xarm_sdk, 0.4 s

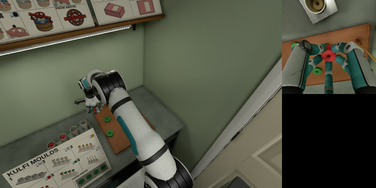R 723 43 143, 0 0 -100, 38 -92 0, 30, tips 0 -24 146, 21 -7 147, 13 18 146, -14 18 147, -22 -7 146. Base. Camera 11 140 912, 59 -42 -69, -57 -82 0
arm.set_servo_cartesian([723.4, 42.9, 142.6, 179.7, 0.0, 22.6])
arm.set_gripper_position(164)
arm.move_thumb(0.0, -23.8, 146.2)
arm.move_index(21.5, -7.0, 146.8)
arm.move_middle(13.4, 18.5, 146.5)
arm.move_ring(-14.0, 18.3, 146.8)
arm.move_little(-22.0, -7.4, 146.5)
base.move(0.0, 0.0, 0.0)

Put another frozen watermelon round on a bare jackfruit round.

arm.set_servo_cartesian([711.6, 141.3, 139.6, 180.0, 0.1, 25.8])
arm.set_gripper_position(84)
arm.move_thumb(0.0, -20.8, 144.8)
arm.move_index(15.3, -5.8, 144.6)
arm.move_middle(9.5, 15.4, 144.5)
arm.move_ring(-9.4, 13.1, 143.7)
arm.move_little(-16.6, -5.5, 144.2)
base.move(-0.1, 0.1, 0.0)
